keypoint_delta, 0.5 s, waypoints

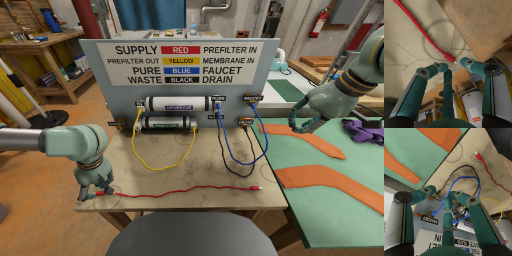R 316 287 335, -15 95 26, -97 -9 -22, 19, tips 0 -35 147, 7 4 147, -7 4 147. L -322 482 247, -28 96 3, -19 -3 -98, 19, tips 0 36 146, 7 -4 147, -7 -5 147. Base. Head 0 41. Camera 527, 0 66 75, 100 0 0

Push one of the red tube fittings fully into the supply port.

R500501500494499499503499502t500500500i499500500m501500500 L509535504500499504499499495t500500499i499500500m500501499 B500500500 E500500
